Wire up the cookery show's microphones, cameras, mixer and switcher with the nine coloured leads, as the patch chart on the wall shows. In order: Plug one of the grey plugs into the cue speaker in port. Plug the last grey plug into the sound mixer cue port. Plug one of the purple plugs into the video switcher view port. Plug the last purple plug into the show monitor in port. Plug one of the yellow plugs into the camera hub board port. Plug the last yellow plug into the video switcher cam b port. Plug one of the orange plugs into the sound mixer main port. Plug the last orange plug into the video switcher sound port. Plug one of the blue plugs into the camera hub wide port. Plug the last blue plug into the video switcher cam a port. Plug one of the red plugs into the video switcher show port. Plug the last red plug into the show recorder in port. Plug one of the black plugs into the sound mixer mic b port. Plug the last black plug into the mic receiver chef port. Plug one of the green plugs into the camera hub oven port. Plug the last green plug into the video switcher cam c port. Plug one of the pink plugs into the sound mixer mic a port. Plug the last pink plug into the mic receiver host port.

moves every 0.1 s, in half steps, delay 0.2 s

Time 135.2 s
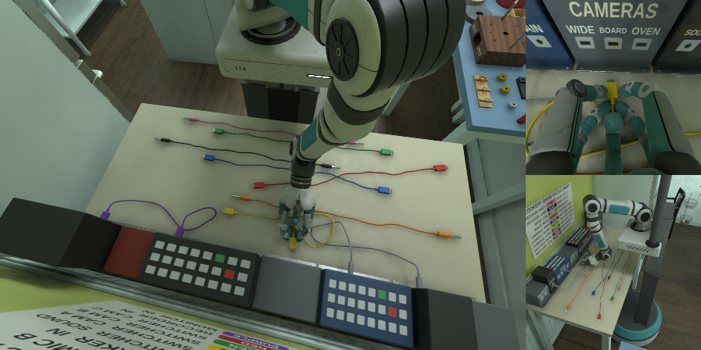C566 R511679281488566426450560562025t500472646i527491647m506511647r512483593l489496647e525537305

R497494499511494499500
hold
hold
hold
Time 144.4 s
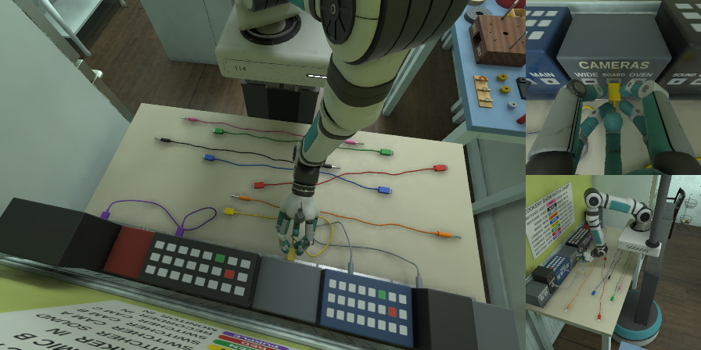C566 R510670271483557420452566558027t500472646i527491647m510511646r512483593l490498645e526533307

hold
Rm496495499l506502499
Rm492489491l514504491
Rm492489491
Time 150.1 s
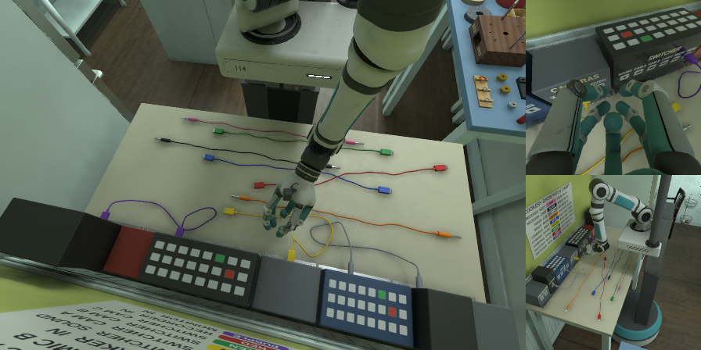C566 R500655281454558433478566572025t500472646i527491647m507510647r512483593l488496647e531517318

B494504500
B484510500
B473517499
B465522499
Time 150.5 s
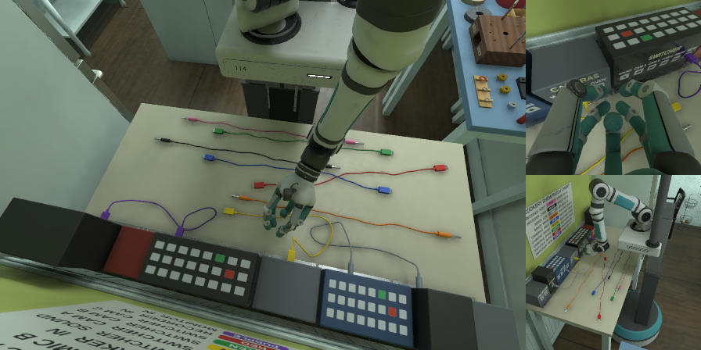C566 R501655283454558433478566572025t500472646i527491647m507510647r512483593l488496647e534517320

B460525499
B460525500
B464523500
B471518500
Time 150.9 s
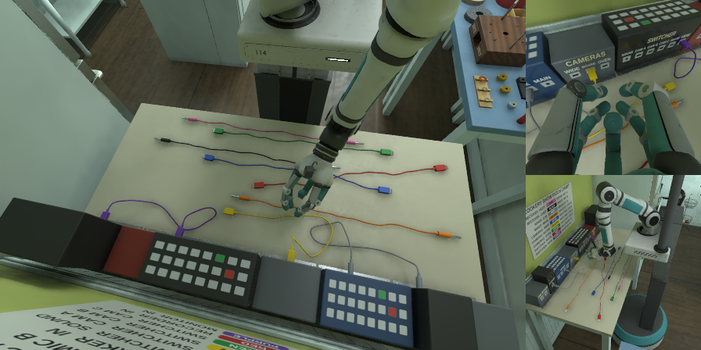C566 R515654297453557433478566572025t500472646i527491647m507510647r512483593l488496647e547517334

B481512499
hold
hold
hold
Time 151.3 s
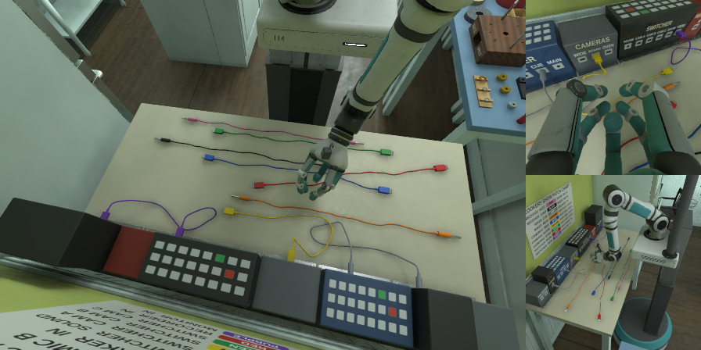C566 R522654305453557433478567571025t500472646i527491647m507510647r512483593l488496647e553517341

R500500500
hold
hold
hold
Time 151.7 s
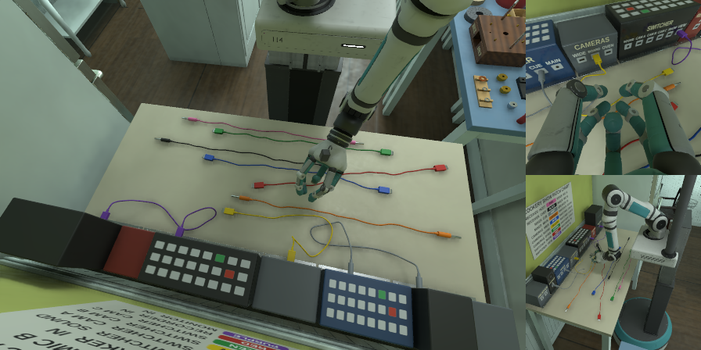C566 R522655304453558433478566572025t500472646i527491647m507510647r512483593l488496647e554517341

hold
R493500499500504500500
R487502498500510500500
R477504496500520500500
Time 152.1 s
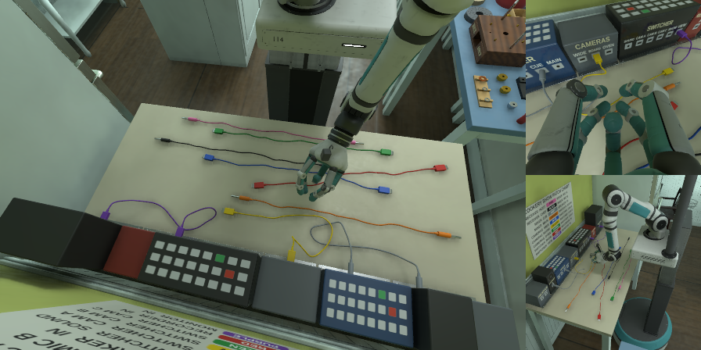C566 R521655304453558433479566572025t500472646i527491647m507510647r512483593l488496647e553517340

R468506492500528500500
R460508490500534500500
R457510489500536500500
R457510487500538500500
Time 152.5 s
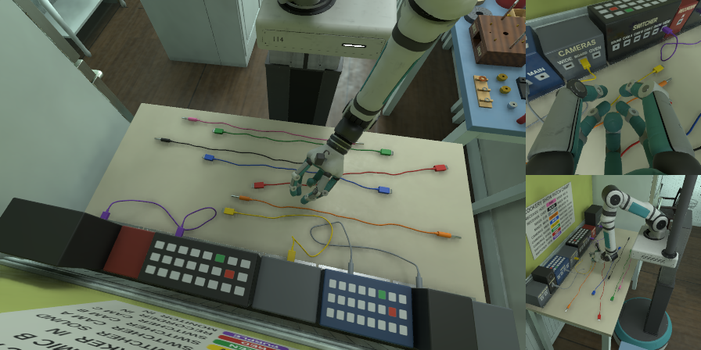C566 R515656302441558444493566575025t500472646i527491647m507510647r512483593l488496647e551518339

R457510487500538500500
R457508487500538500500
R455508488500540500500
R457510487500540500500
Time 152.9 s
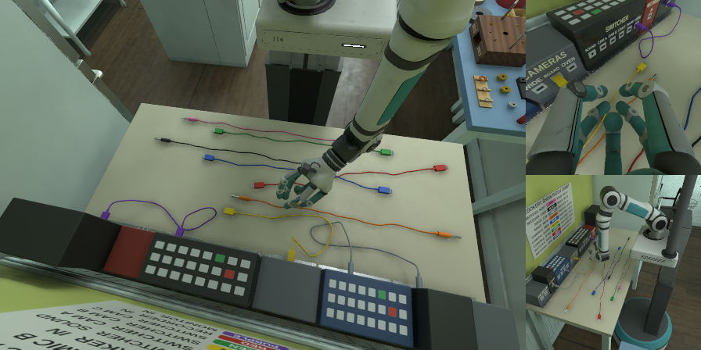C566 R505659300428558462514566574025t500472646i527491647m507510647r512483593l488496647e546522335

R457510487500538500500
R454510487500538500500
R454510487500538500500
R455510488500538500500
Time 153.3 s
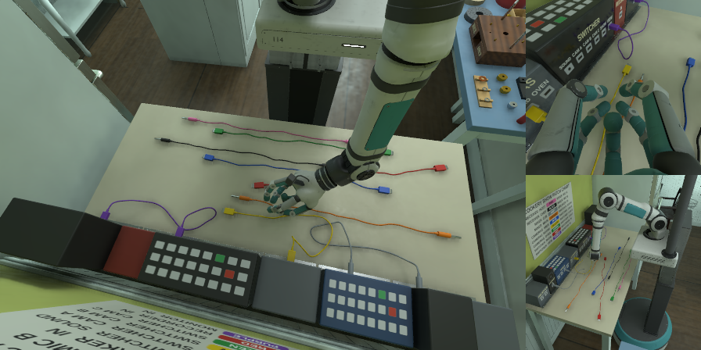C566 R496661297420558485535566566025t500472646i527491647m507510647r512483593l488496647e540526330

R455510488498536501500
R456514490498532501500
R459520493500528500500
R463528495500520500500
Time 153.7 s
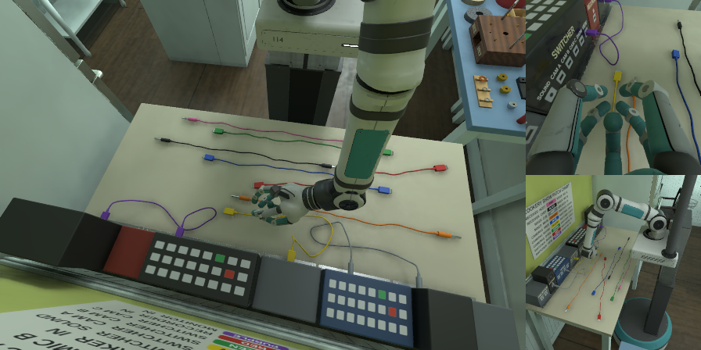C566 R486665295419558507551566554025t500472646i527491647m507510647r512483593l488496647e532533326

R468534500500512500500
R475532505
R485524506
R493512504
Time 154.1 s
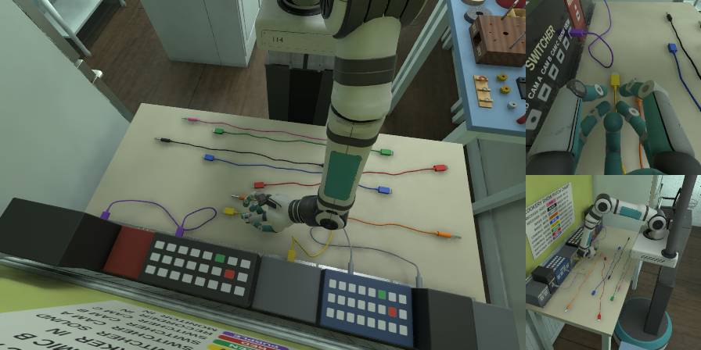C566 R479671294420557516557566549025t500472646i527491647m507510647r512483593l488496647e527541323

hold
R498498501
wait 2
R489500506
R477500508
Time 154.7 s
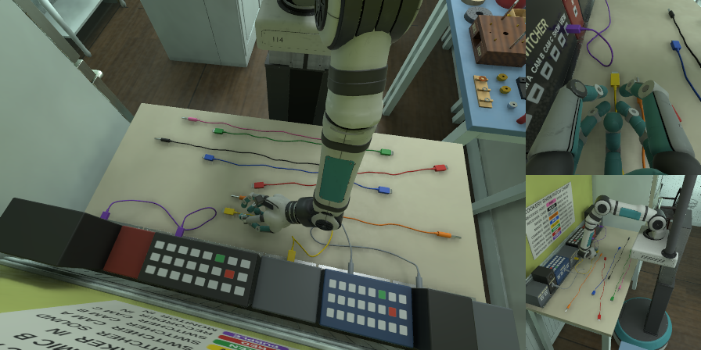C566 R479673295420557515557566549025t500472646i527491647m507510647r512483593l488496647e526542323

R465504510
R457510513
R459518513
R467522511
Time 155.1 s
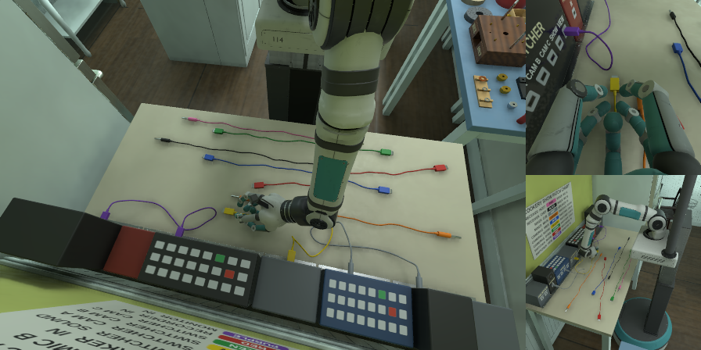C566 R473674296420558515557566549025t500472646i527491647m507510647r512483593l488496647e522543322

R479524507
R489522504
R495516503
R497508504
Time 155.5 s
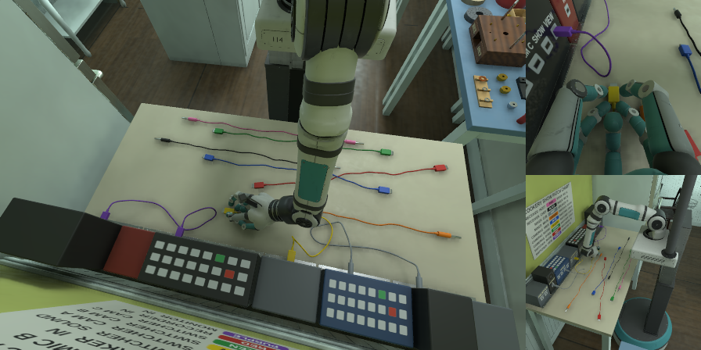C566 R467679297420557515557566549025t500472646i527491647m507510647r512483593l488496647e518547322

Rm500501500
Rm499503501l499502501
Rm499505501l498504501
Rm498506502l497505502
Rm492495496l508507496
Rm490490491l513506491
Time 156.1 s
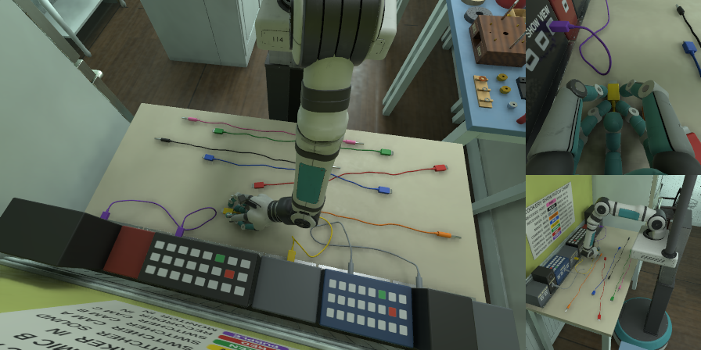C566 R467681298420557515557566549024t500472646i527491647m508509646r512483593l490496646e518548321

R499502503m491490492l511505492
Rm492493493l508505494
Rm492495495l506506495
hold
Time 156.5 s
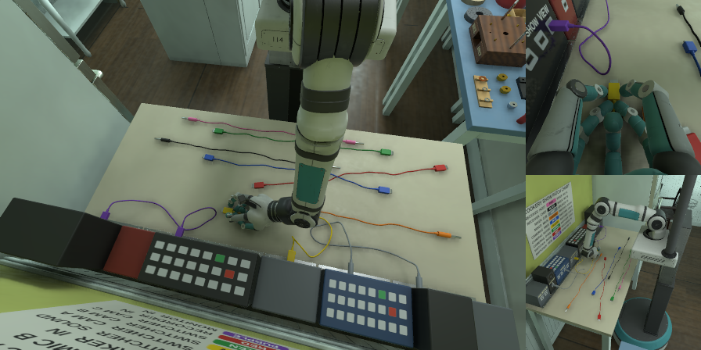C566 R467681298420558515557566549023t500472646i527491647m506506645r512483592l493496645e518548321

hold
hold
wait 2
R499494503
R499484503
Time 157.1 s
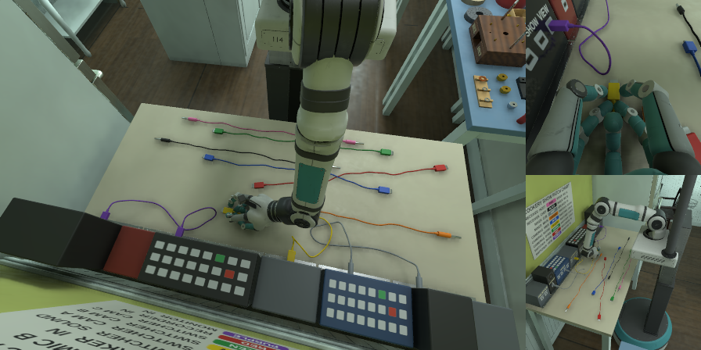C566 R467681298420558515557566549023t500472646i527491647m506506645r512483592l492497645e518548321

R498468501
R498456501500496500500
R497452504500488500500
R497456504500480500500
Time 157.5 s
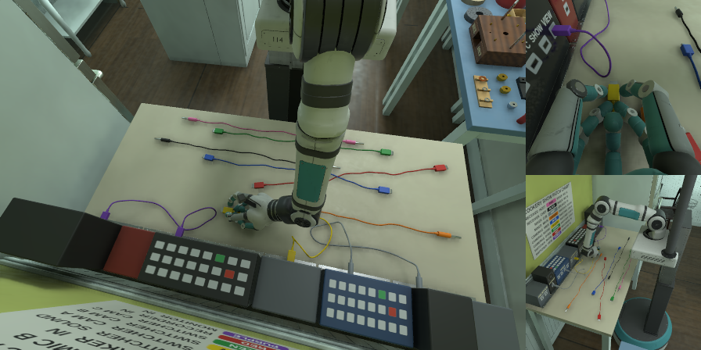C566 R467676298420558515557566549022t500472646i527491647m505507645r512483593l492498645e518543323

R496464502501472502500
R496474500501466502500
R495482503500464500500
R495482503500464500500
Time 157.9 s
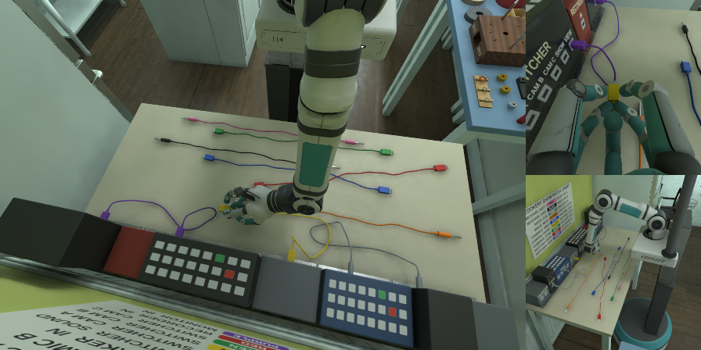C566 R467668297418557501547566558022t500472646i527491647m505507645r512483593l492498645e518533325

R495482503500462500500
R495482503500462500500
R495482503500462500500
R495482503499462498500
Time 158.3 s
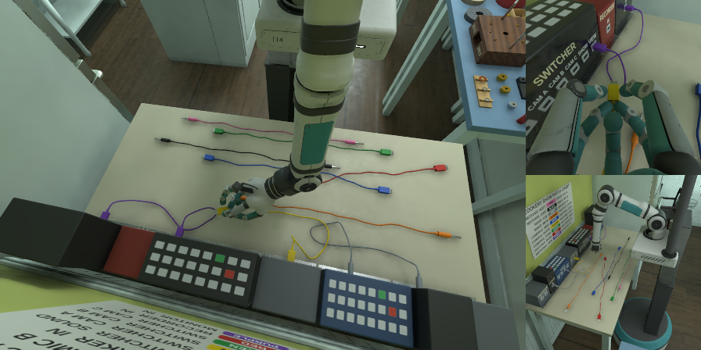C566 R466664296421557479529566569022t500472646i527491647m505507645r512483593l492498645e516527328

R494484501497462499500
R492488502498462501500
R492494502500462500500
R494498501500462500500
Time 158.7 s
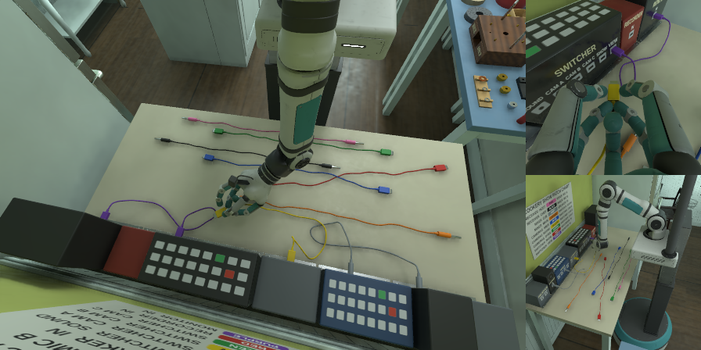C566 R465661296431557455506566575022t500472646i527491647m505507645r512483593l492497645e509523330

R495502503500462500500
R495504503499462498500
R492504502499462498500
R491502500500462500500
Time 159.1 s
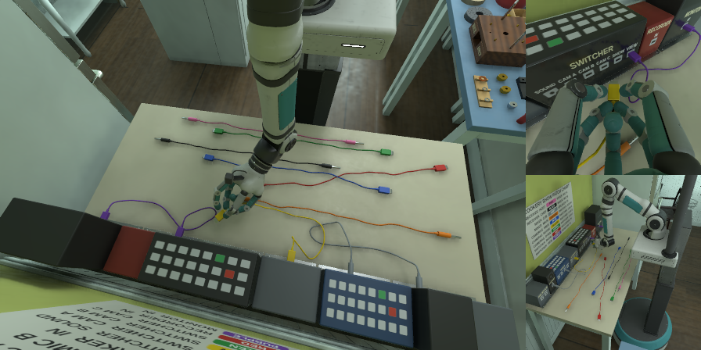C566 R465661295444558440488566574022t500472646i527491647m505507645r512483593l492497645e497523333

R491504500500462500500
R493504499497462499500
R492504498497462499500
R492504498500464500500
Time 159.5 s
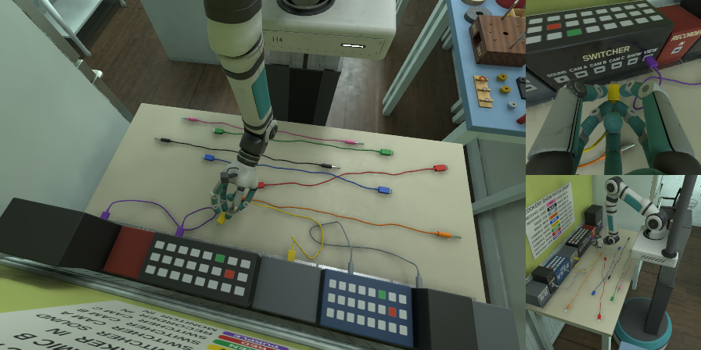C566 R464662294466558426466566567022t500472646i527491647m505507645r512483593l492497645e483525338

R492508493500472500500
R492512486500482500500
R494516481500490500500
R494516476
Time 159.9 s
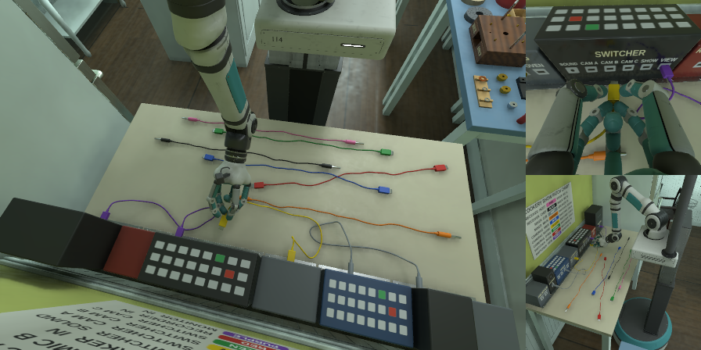C566 R463664293481558421454566559022t500472646i527491647m505507645r512483593l492497645e474527343

R496514480
R497510486
R498504492
hold
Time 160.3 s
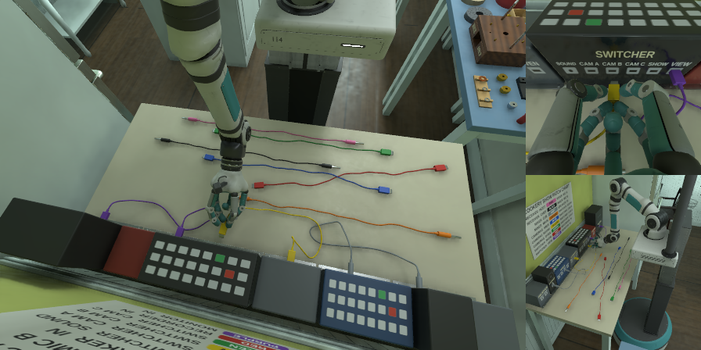C566 R462668288483558420452566558022t500472646i527491647m505507645r512483593l492497645e474530341

hold
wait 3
R501500502
hold
R501498502
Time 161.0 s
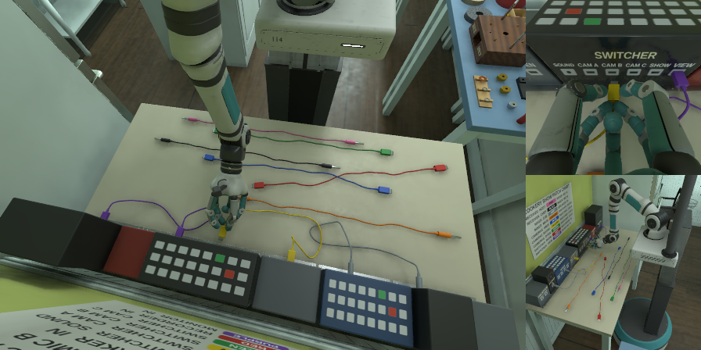C566 R462668287483558420452566558022t500472646i527491647m505507645r512483593l492497645e474530341

hold
R501498502
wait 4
R499498498497498499500
R499498494496496497500
R497500490494496497500
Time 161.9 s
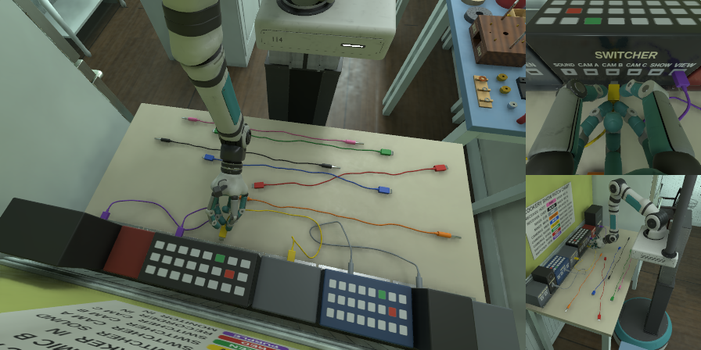C566 R462668287483557420452566558022t500472646i527491647m505507645r512483593l492497645e474531341

R498500488492496498500
R497500486492496498500
R497498486495496498500
R498498488
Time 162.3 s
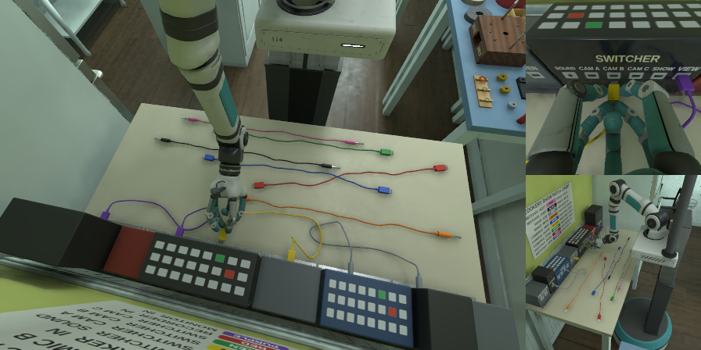C566 R461668284487554417451570553022t500472646i527491647m505507645r512483593l492497645e472533341

R497496490497500499500
R498496492
hold
hold
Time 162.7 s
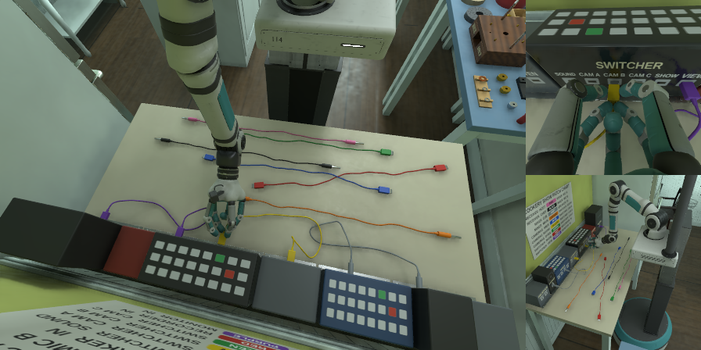C566 R461668282488552416451571551023t500472646i527491647m504508645r512483593l491498645e472534340

hold
R499496494
R497496490
R497496486
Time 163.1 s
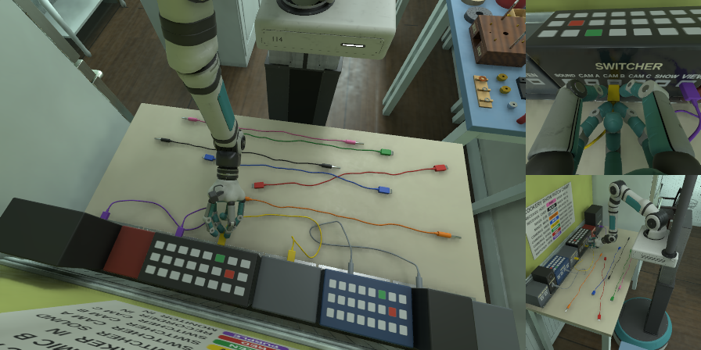C566 R461668282488552416452571551023t500472646i527491647m503508645r512483593l491499645e472534340

R495494482
R494494481m496492495
R495494478
R495494478
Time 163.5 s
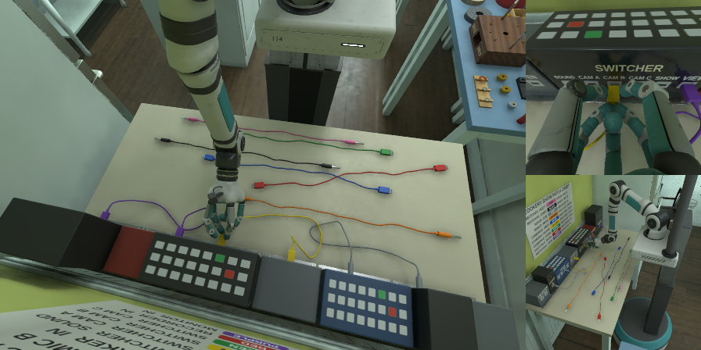C566 R461668281488553416452571551023t500472646i527491647m502510645r512483593l489500645e473534340

R496496484
R496498489
R498500492
R498500496
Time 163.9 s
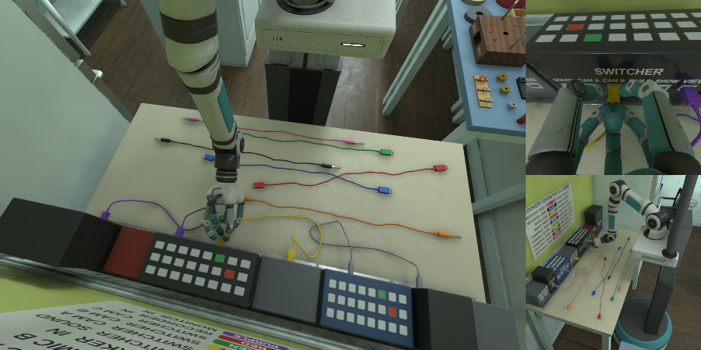C566 R460668280488553416452571551023t500472646i527491647m502510645r512483593l489500645e473533340

R501500502
R500500504
R501500506m495493495l508505495
hold
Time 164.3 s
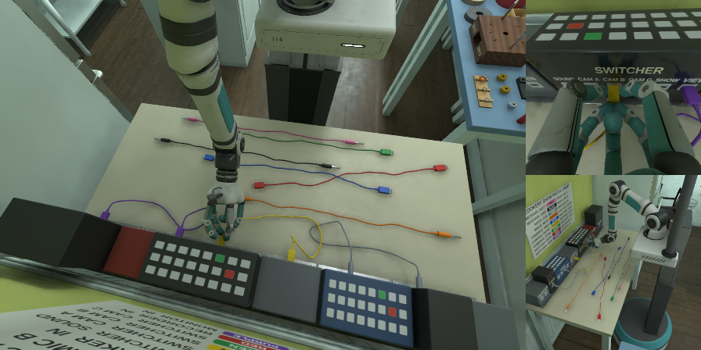C566 R461668280488552416451571551022t500472646i527491647m504508644r512483593l491498645e473534340

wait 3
Rm503505500l494498500
Rm504506500
Rl493498500
Rl496499501
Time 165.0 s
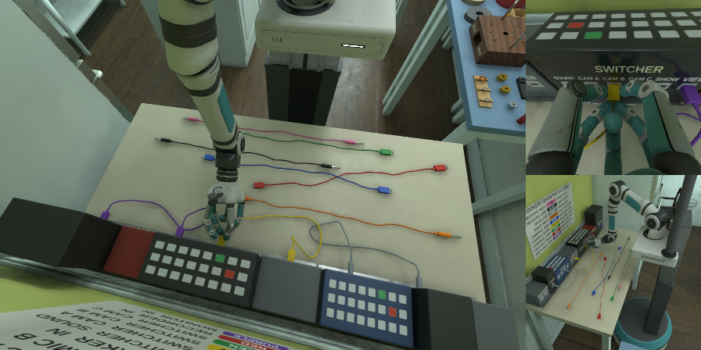C566 R461668280488552415451571551023t500472646i527491647m505508644r512483593l490497645e473534340

Rm500499502l501500501
Rm499497501l503500501
hold
Rm499498501
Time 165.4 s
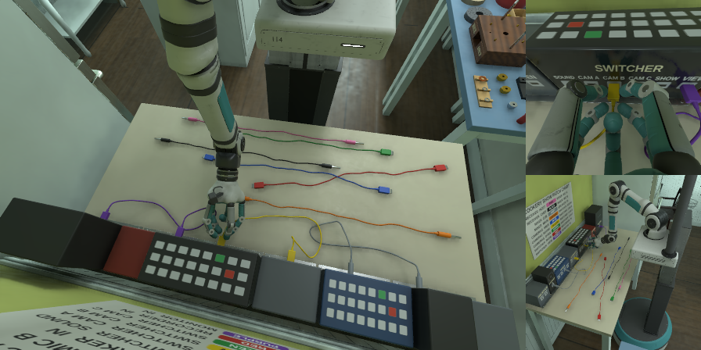C566 R461668281488552415451571551027t500472646i527491647m508512645r512483593l485496646e473534340

hold
Rl501500501
hold
hold
R500490504
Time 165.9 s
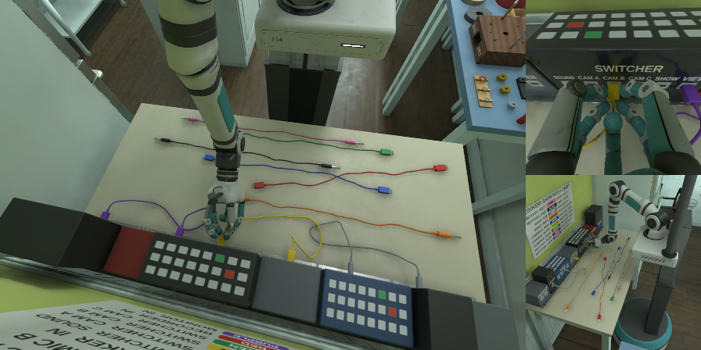C566 R461668281488552415451571551025t500472646i527491647m507510647r512483593l488496647e473534340

R504482507
R516474512500496500500
R530470513501490502500
R553472509501482502500
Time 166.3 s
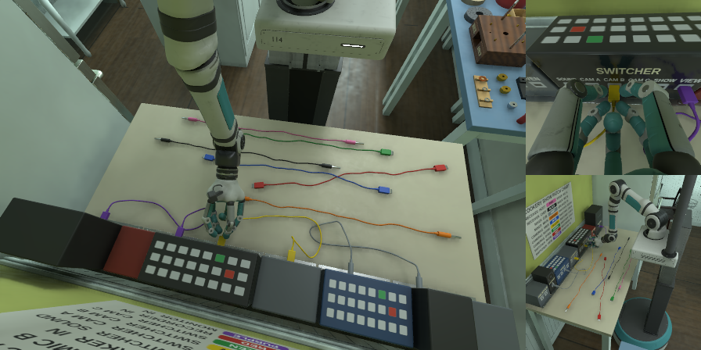C566 R462665282489552415451571550025t500472646i527491647m507510647r512483593l488496647e473531341

R579482507503474501500
R598490503503468501500
R606494501501464502500
R608496502501462502500
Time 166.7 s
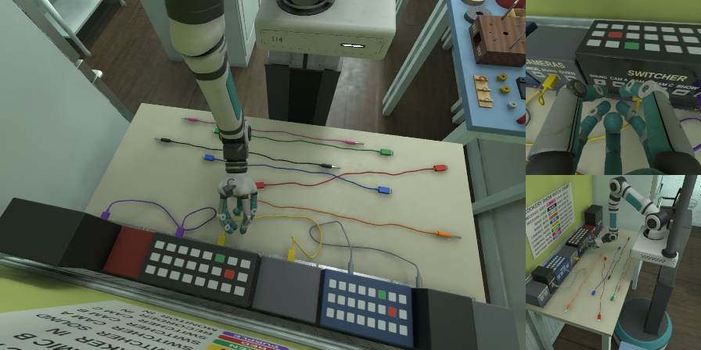C566 R478661283503554416442570542025t500472646i527491647m507510647r512483593l488496647e479526340

R611496503504462503500
R610496501504462503500
R609496499503464501500
R607496500503464501500
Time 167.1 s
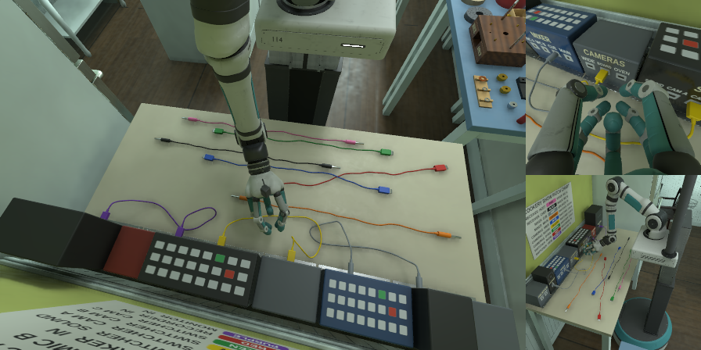C566 R502661283525556421431567526025t500472646i527491647m507510647r512483593l488496647e488524336

R608496502503462501500
R608498502503462501500
R609500499500462500500
R609502499500462500500
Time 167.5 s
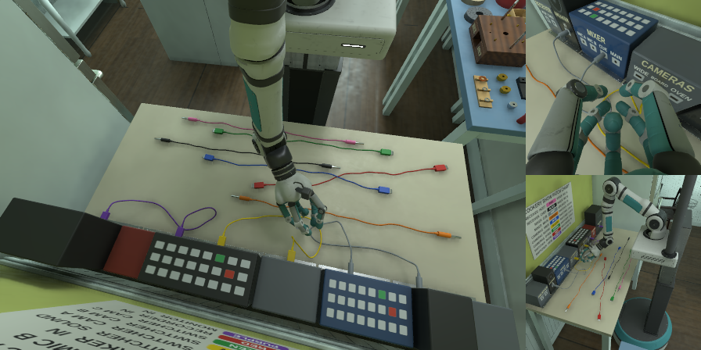C566 R527661283544558431425566507025t500472646i527491647m507510647r512483593l488496647e501523332

R608504502500462500500
R607504500499464498500
R607506500501464497500
R609506499502462499500
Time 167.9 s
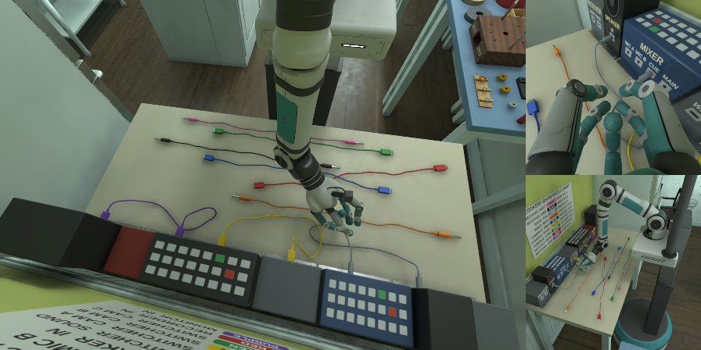C566 R551662283561558446426566487025t500472646i527491647m507510647r512483593l488496647e514524329

R609504499500462500500
R607504500499464498500
R606506498499464498500
R599510498500466500500
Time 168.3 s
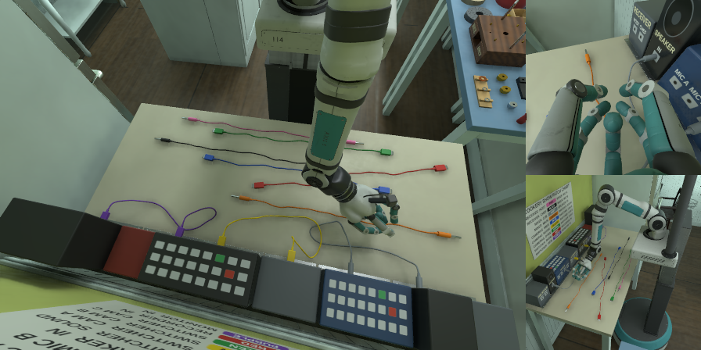C566 R576663283574558465433566467025t500472646i527491647m507510647r512483593l489496647e527528328

R588516497500472500500
R568526499500482500500
R549532498499488498500
R529528498
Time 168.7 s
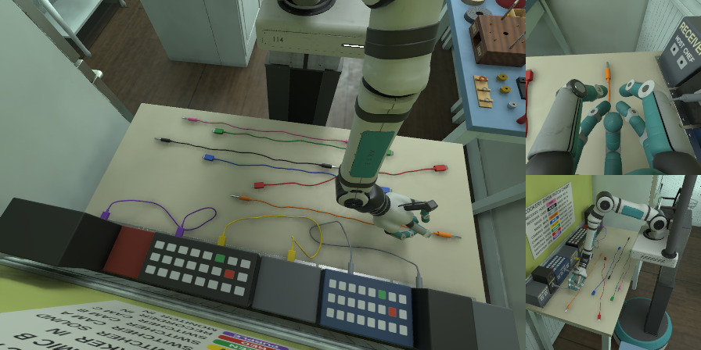C566 R597669282579558482441566454025t500472646i527491647m507510647r512483593l488496647e538535327

R515522498
R505512502
hold
hold
